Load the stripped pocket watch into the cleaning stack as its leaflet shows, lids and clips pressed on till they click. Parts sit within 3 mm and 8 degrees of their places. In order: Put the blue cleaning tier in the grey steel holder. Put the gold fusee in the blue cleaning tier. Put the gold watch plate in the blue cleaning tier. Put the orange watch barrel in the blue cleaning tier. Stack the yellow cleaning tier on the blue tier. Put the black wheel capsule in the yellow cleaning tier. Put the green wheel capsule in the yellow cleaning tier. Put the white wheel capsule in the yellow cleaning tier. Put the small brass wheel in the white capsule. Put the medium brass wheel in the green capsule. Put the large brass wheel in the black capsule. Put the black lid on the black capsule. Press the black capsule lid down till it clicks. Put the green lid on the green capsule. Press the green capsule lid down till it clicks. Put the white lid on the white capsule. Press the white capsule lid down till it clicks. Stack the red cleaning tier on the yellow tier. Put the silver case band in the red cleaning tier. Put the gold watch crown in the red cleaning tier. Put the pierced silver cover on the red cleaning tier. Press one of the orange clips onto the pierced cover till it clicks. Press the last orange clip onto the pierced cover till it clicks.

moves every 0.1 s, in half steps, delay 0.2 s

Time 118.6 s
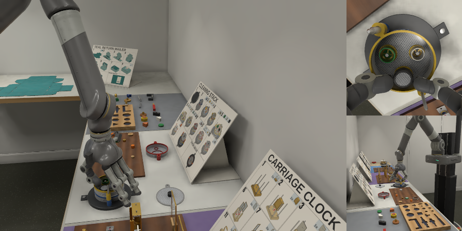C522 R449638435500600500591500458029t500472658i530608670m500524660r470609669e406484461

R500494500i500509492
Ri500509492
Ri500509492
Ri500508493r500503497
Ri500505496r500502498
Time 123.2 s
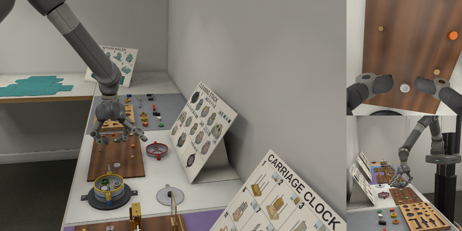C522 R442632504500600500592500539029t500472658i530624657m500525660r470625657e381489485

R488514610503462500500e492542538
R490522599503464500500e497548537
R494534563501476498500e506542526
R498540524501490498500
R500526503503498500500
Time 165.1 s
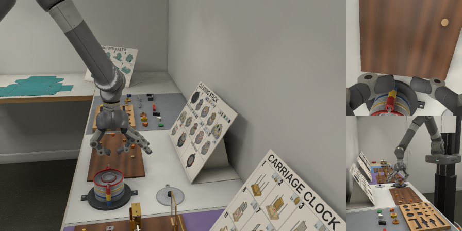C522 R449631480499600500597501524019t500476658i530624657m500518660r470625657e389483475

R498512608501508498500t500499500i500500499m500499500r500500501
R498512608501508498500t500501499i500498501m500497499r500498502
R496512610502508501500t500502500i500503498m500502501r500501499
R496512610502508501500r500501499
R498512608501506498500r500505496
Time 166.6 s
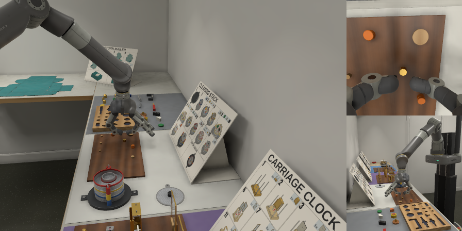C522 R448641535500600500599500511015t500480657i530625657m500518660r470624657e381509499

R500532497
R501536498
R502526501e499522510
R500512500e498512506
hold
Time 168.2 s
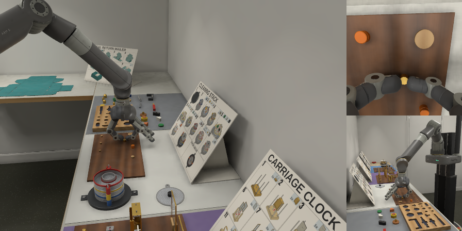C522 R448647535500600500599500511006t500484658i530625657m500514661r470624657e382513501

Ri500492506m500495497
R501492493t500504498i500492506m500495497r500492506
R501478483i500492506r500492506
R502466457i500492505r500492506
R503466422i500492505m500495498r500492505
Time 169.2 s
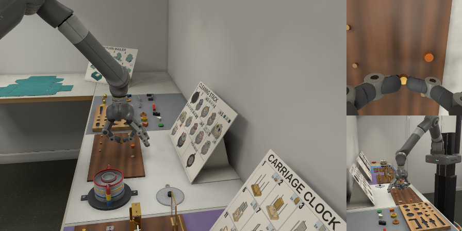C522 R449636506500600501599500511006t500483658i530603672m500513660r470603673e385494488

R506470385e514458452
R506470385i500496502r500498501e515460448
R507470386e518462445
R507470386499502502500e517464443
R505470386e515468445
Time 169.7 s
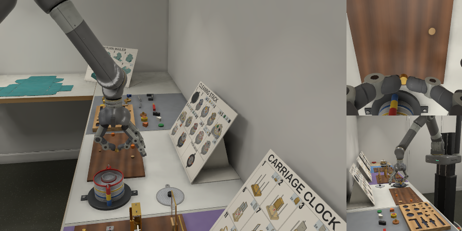C522 R451628474500600501599499510006t500483658i530595676m500513660r470598675e389481473

R505470386e514470444
R506470387e514472444
R507488393e521484450
R505516405e538504461
R503538432e546518476
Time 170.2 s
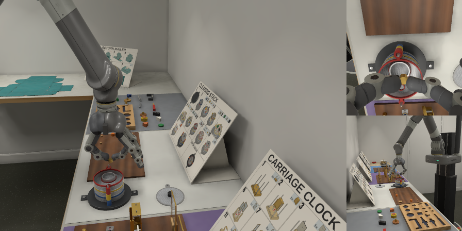C522 R452621443500600501600500509006t500483658i530595676m500513660r470598675e394473456

R500548469e543524492
R500536494e527520502
R500516500e510510503
hold
hold
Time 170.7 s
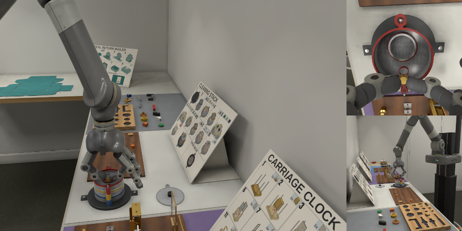C522 R452630434499600500600500509006t500483658i530595676m500513660r470598675e403478453

hold
R500508503
R499516502
R500518500
R499514502
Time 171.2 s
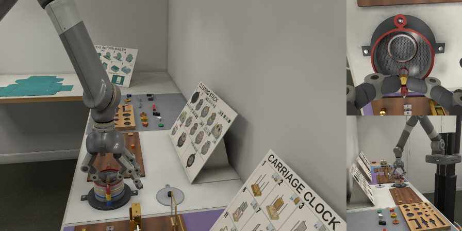C522 R452632434500600500600500509006t500483658i530595676m500513660r470598675e404479454

hold
R500502500
hold
hold
R501500498
hold
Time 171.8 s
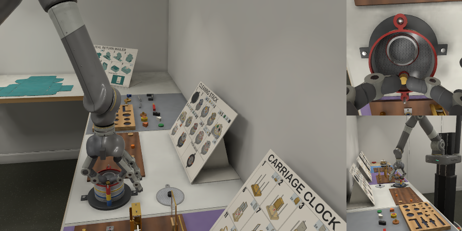C522 R452634434500600500600500509006t500483658i530595676m500513660r470598675e405480453

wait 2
Rt500502499m500497499
Rt500499500m500499500
Rt500498500m500502500
Rt500497500m500503500
Rt500498500
hold
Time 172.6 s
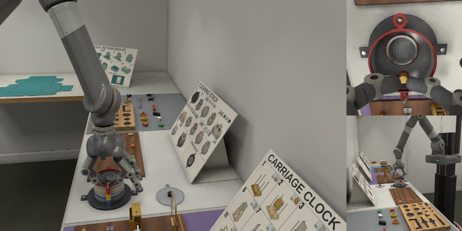C522 R452634434500600500600500509008t500482658i530595676m500514660r470598675e405480453

R501496498
R501486498
R500484500i500510495m500501500r500509495
Rt500501500i500517491r500516491
Ri500517491r500516490
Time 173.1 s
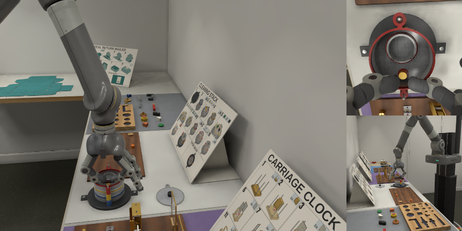C522 R452631434500600500600500509011t500481658i530596676m500516660r470599675e404478453

Ri500516489r500513491
Ri500514490
R507494501500502500500t500494500i500511491m500507500r500508494
R520482504500504500500r500505496
R546484507500510500500t500494500i500504497r500505496
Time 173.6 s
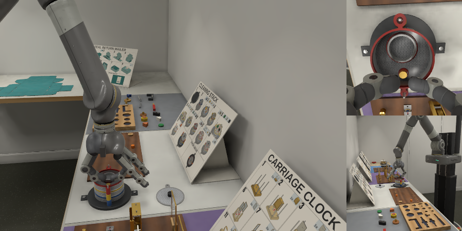C522 R453631434500600500600500509013t500481658i530621660m500517660r470616664e403478453

R578496511500516500500m500502500r500506495
R599508516500518500500
R608512518500520500500r500504496
R606514517500520500500e549566523
R608514515501520498500e550570519
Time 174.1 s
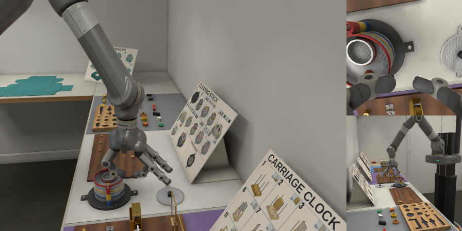C522 R474630437499600500600501494024t500476658i530625657m500522660r470623659e411488459

R605518515501520498500r500504496
R598528515500520497500r500503497
R572536511501516496500
R535540506503508497500
R510532501r500503497
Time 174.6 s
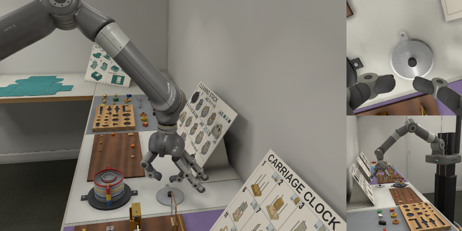C522 R501637441499600500597501476024t500475658i530625657m500522660r470620661e425509462

hold
R498502499500500497500r500503497
Rr500503497
Rr500503497
R500512500r500503497
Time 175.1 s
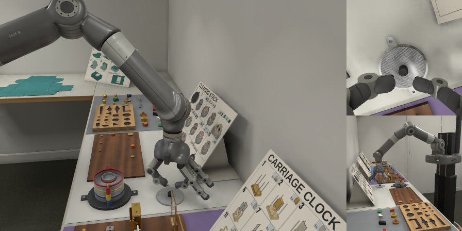C522 R502641441500600500597500475024t500475658i530625657m500522660r470618663e426512461

R500534500r500503497
R498546499
R498540499r500505496
R500526500
hold
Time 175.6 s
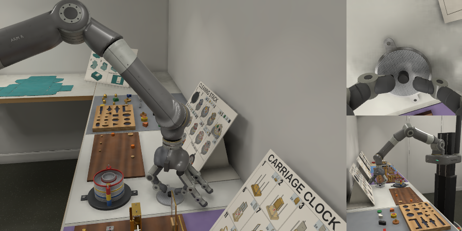C522 R502649441500600500597500475024t500475658i530625657m500522660r470616664e429517461

Rr500505496
Rr500504496
hold
Rt500505500m500495500r500503497
hold
Rt500505500m500495500
Rt500504500m500495500
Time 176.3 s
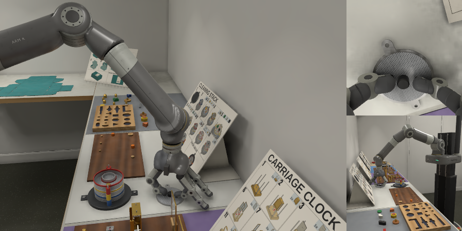C522 R502650441500600500597500475020t500477658i530625657m500521660r470620661e429517461

Rt500499500m500499500
Rt500500499i500498501m500497498r500503497
Rt500502497i500495504m500494496r500499500
Rt500504497i500493506m500493496r500495504
R500490500i500492506r500493505
R500472500t500504498i500492506m500493497r500494504
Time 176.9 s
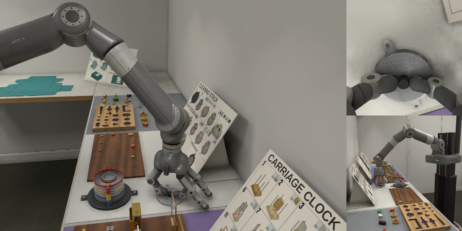C522 R502651441500600500597500475014t500479657i530622659m500517659r470618663e429517461

R494448500i500492506r500496503
R484424500i500492505e469448508
R460420498i500492505r500502499
R428436499i500492505
R408456498i500492505
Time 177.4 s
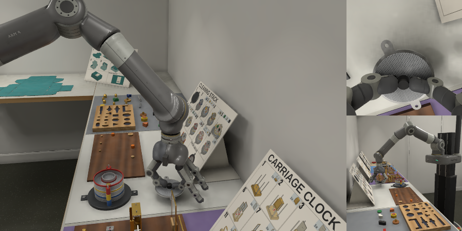C522 R499637441501600500597499475013t500479657i530610668m500516659r470608670e422505462

R398470497i500492505
R392478498i500492504
R391480499
R395482497
R399484499i500497501
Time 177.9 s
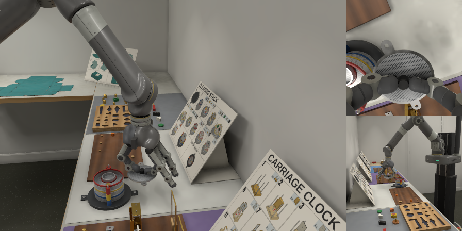C522 R473627441501600501597499475013t500479657i530598675m500516659r470608670e405485462

R418494498e456468499
R449510499
R476516501
R493510499
hold
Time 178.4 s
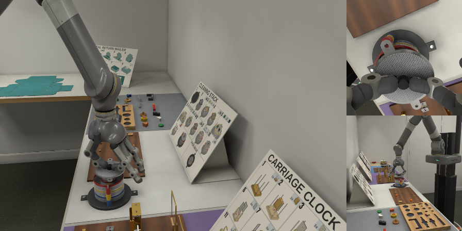C522 R452626441501600500597499475013t500479657i530594676m500516659r470608670e396478461

hold
R500500500
R500504500
R500508500501502498500
R500510500
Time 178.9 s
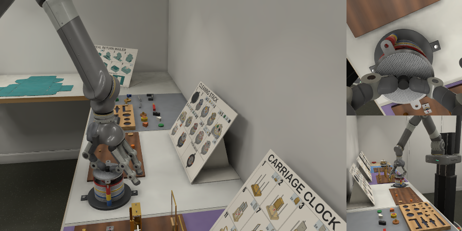C522 R451627441500600500597500475013t500479657i530594676m500516659r470608670e397478462

R498510499
R500510500
R500510500
R500510500
R500512500
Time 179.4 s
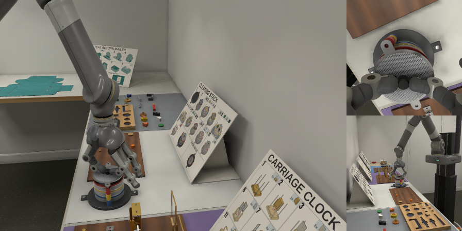C522 R451630441501600501597499474013t500479657i530594676m500516659r470608670e399479461

R500508500500500497500
hold
hold
R500502500
hold
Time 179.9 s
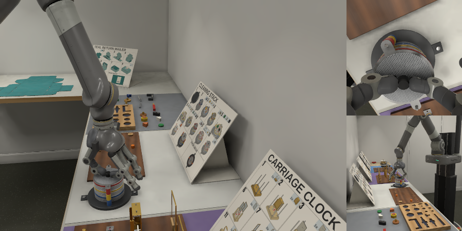C522 R451632441502600501597498474013t500480657i530594676m500516659r470608670e400480461

Rt500502500m500496499
Rt500500501m500499500
Rt500498500m500501500
Rt500497500m500503500
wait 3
Rt500498501
hold
Rm500501500
Rt500498501
hold
hold
R500480506t500501501i500530481m500499500r500516487
R500462518t500503500i500527484m500496499r500514489
R505470556t500505499i500514492m500494498r500507494
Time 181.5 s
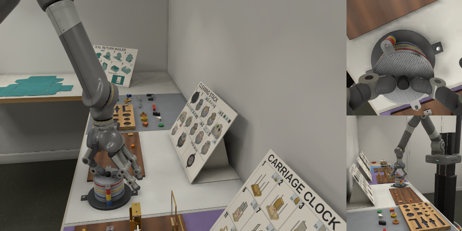C522 R451631441502600501597499474020t500476657i530595676m500519659r470608670e398479461

R511492593499498502500t500505498i500494504m500493497r500494505
R512510613t500500501i500506495m500503502r500504496
R511516617
R511516614502498501500m500505503r500505495
R511518614r500505496e482542558
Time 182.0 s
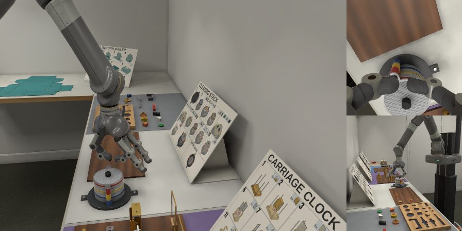C522 R453628462501600500597499474012t500480657i530617663m500515658r470618663e390483474

R513520615500498500500
R511518617
R513516615501498498500r500505496
R512516613503496500500
R511520611r500502498
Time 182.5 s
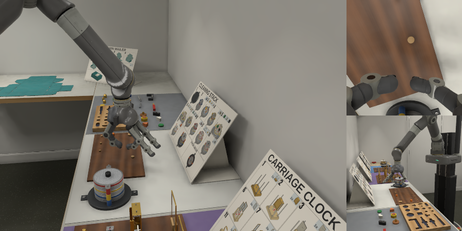C522 R457633494500600499597500476016t500479658i530624657m500519660r470622659e386496489

R510522603
R507526572
R505528538
R502518513
hold
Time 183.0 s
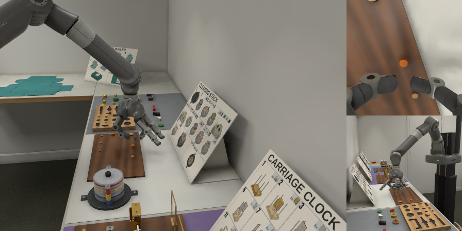C522 R459639520500600500597500478017t500479658i530624657m500519660r470625657e386509497

R500500500500498500500
hold
R501500498
hold
hold
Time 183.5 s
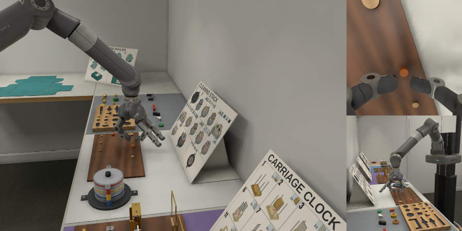C522 R459641521500600500598500478017t500479658i530624657m500519660r470625657e386509497

hold
R500498500
hold
hold
hold
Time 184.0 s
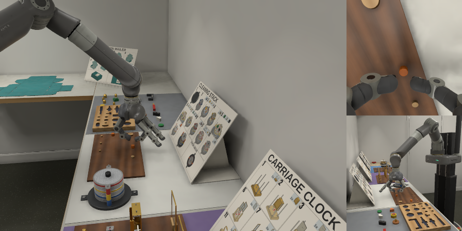C522 R459640520500600500598500478017t500479658i530624657m500519660r470625657e386509497

R500516497
R500532497
R500534500
R500526500
R498514499
hold
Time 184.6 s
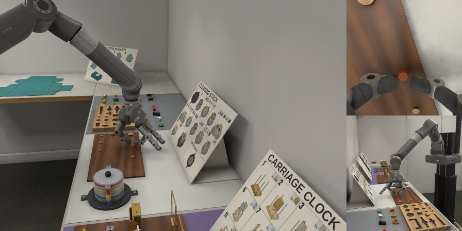C522 R459646520500600500598500478017t500479658i530624657m500519660r470625657e388513498

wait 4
R502500501
hold
R500500500
hold
hold
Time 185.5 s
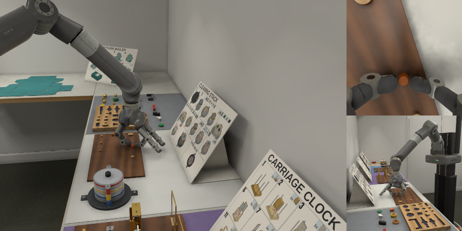C522 R459647520500600500598500478017t500479658i530624657m500519660r470625657e388513498

Rt500505500m500495500
hold
Rt500505500m500495500
Rt500501500m500495500
Rt500500499m500497498r500499501
Rt500502498i500497502m500495496r500495504
R500492494i500495505r500493506
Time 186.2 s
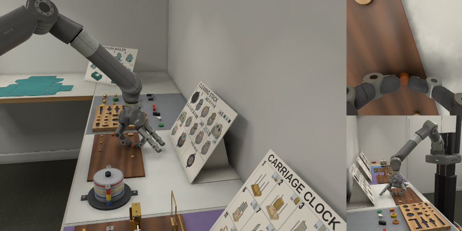C522 R459647520500600500598500478010t500482658i530624657m500514661r470625657e388513498

R500478482t500504498i500493506m500496498r500493506
R498466453500498500500i500492506m500495498r500492506e493462484
R496464418500496500500i500492506m500494498r500492506e499446470
R493464394500494500500t500505498i500492506r500492506e509436458
R493466384500494500500i500492505m500493497r500492505e514438452
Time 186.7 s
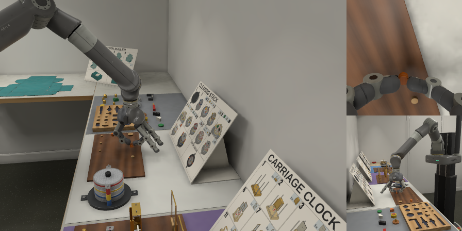C522 R459641510500600500598500480008t500482658i530614665m500514660r470614665e387505494

R494468383499494502500i500492505r500492505e514442449
R493470384499494502500i500493505m500492496e517448446
R493470384499494502500t500505497i500492504r500493504e517450443
R494468383499494502500e517454443
R494468383499494502500i500499500r500495503
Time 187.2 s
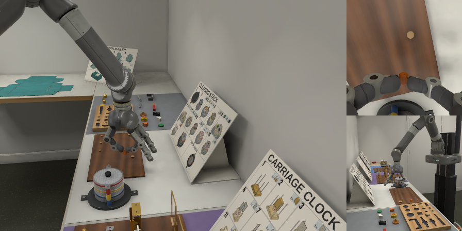C522 R457632478501600501599500486008t500482658i530604672m500514660r470604672e391488479

R493468384499494502500i500497501r500496502
R493470384499494502500i500495502
R494470383
R495472385499496502500
R493480387499494502500r500498500
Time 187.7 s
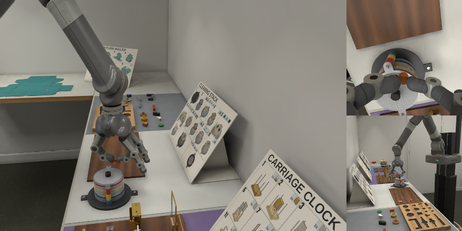C522 R455623446500600501600500491008t500482658i530596675m500514660r470598675e395477461

R494500411497494500500
R498526453r500498501
R499534486e526520504
R500518497e512512508
R500502500500500500500e502504504
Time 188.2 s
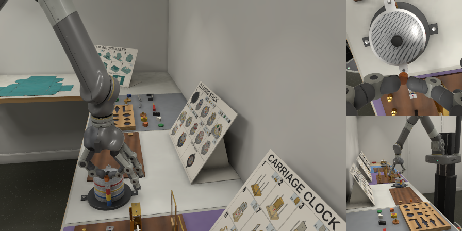C522 R454625427500600500600500495008t500482658i530595676m500514660r470596676e401476451

hold
hold
R502508501
R500514500
R500514500
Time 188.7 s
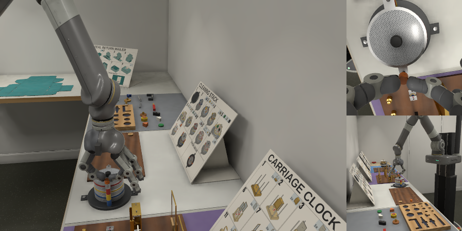C522 R454626427500600500600500495008t500482658i530595676m500514660r470595676e402477451

R500510500
hold
hold
hold
R500506500
R500512500
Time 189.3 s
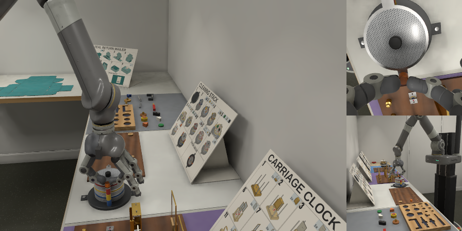C522 R454628427500600500600500495008t500482658i530595676m500514660r470595676e404478451

R500512500
R500514500
R500514500
hold
R500506500
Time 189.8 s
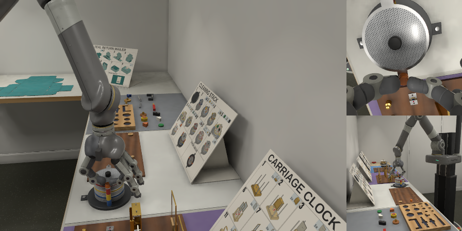C522 R454630427500600500600500495009t500482657i530595676m500514659r470595676e405478451

R500500500
R500496500
R500492500
hold
hold
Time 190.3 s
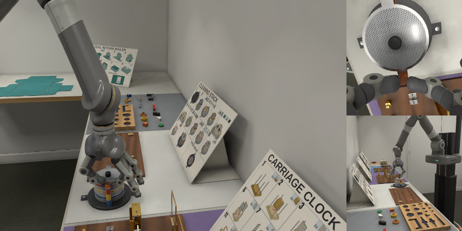C522 R454629427500600500600500495008t500482658i530595676m500514660r470595676e404478451

R500496500
hold
Rt500504498m500493496
Rt500501499m500498499
Rt500499500m500501500
Rt500498500m500503500
Rt500496500m500504500
Rt500498500i500508496m500504500r500508496
Ri500516491r500517491
